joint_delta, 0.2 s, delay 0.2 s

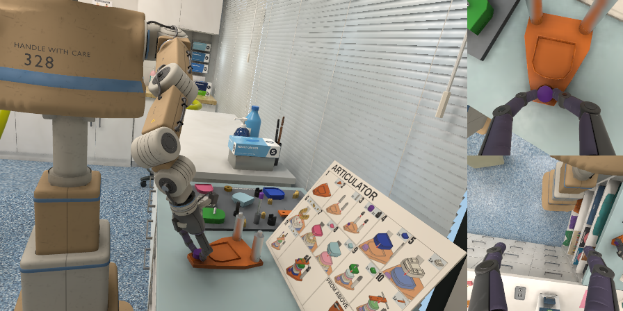R joints 143 28 -99 117 -83 49 89, 285 -199 424, 0 0 -100, 0 100 0, 126, tips 0 -74 146, 0 74 147. L joints 76 -2 -139 29 -72 23 -27, 436 321 28, -16 35 -92, 91 41 0, 18, tips 0 18 145, 0 -17 144. Torso joints 675. Base. Camera 1106 102 509, -88 36 -30, 33 93 15

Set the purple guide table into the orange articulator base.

R502503502505500502503500 L518525544556490451515507t500505500i500496500 B500500500
